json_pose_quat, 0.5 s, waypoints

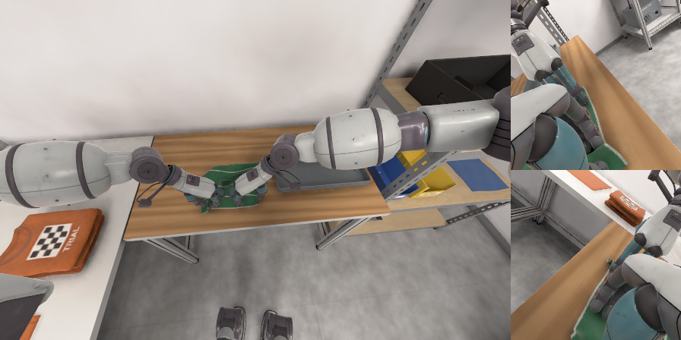R 475 67 821, 1 1 -100, -34 94 1, 44, tips 21 26 153, 30 91 154, 6 90 154. L 438 219 820, 0 -1 -100, -20 98 -1, 18, tips 22 -40 151, 30 -76 153, 6 -82 153. Camera 186 9 1433, 57 7 -82, 13 -99 0
{"right": {"position": [0.475, 0.067, 0.821], "rotation": [0.004, -0.174, 0.985, 0.004], "gripper": 0.044, "thumb": [0.021, 0.026, 0.153], "index": [0.030, 0.091, 0.154], "middle": [0.006, 0.090, 0.154]}, "left": {"position": [0.438, 0.219, 0.820], "rotation": [0.002, 0.099, -0.995, 0.005], "gripper": 0.018, "thumb": [0.022, -0.040, 0.151], "index": [0.030, -0.076, 0.153], "middle": [0.006, -0.082, 0.153]}}

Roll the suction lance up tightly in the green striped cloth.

{"right": {"position": [0.475, 0.068, 0.817], "gripper": 0.035, "thumb": [0.021, 0.031, 0.153], "index": [0.030, 0.087, 0.154], "middle": [0.006, 0.085, 0.154]}, "left": {"position": [0.439, 0.217, 0.816], "gripper": 0.011, "thumb": [0.022, -0.046, 0.151], "index": [0.030, -0.071, 0.153], "middle": [0.006, -0.077, 0.153]}}
